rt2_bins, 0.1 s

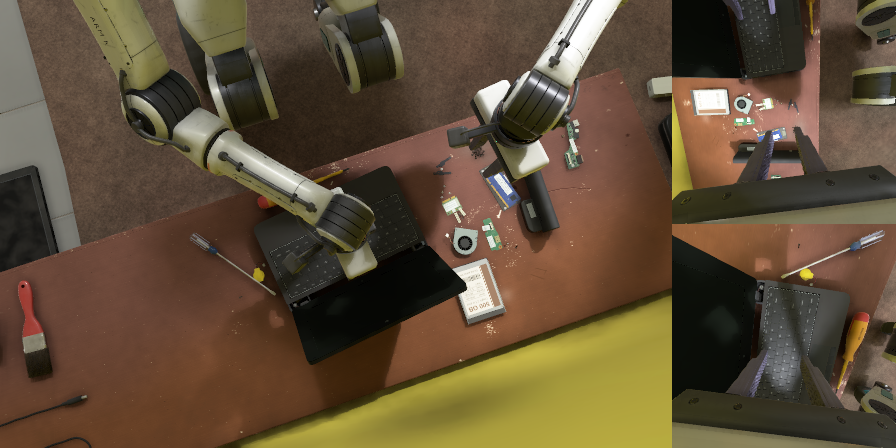R 502 -44 463, 0 0 -100, -99 -11 0, 60. L 452 211 552, 0 0 -100, -99 -10 0, 39. Camera 610 -95 1523, -14 5 -99, 32 95 0

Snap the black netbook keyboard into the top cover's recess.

0 128 128 125 128 128 128 135 128 128 128 128 128 128 178
